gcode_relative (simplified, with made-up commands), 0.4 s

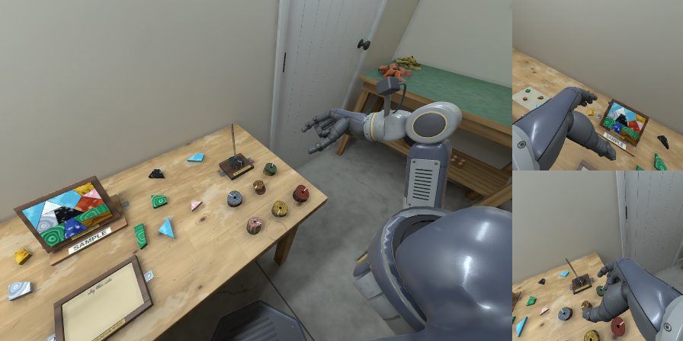R 423 -302 1085, 26 72 -64, 94 -34 0, 47, tips 15 4 125, 15 90 126, 6 43 74, -10 41 66, -21 39 59. L 361 421 1086, 66 -38 -64, -50 -87 0, 96, tips 15 12 123, 21 -106 124, 4 -106 125, -13 -107 122, -28 -104 102. Base. Head -21 48. Camera 105 -29 1396, 62 -24 -74, -36 -93 0

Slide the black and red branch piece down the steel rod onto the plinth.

T1 G91 G1 X-3.5 Y-16.3 Z-40.2 A-1.0 B-0.9 C4.2 S47.0
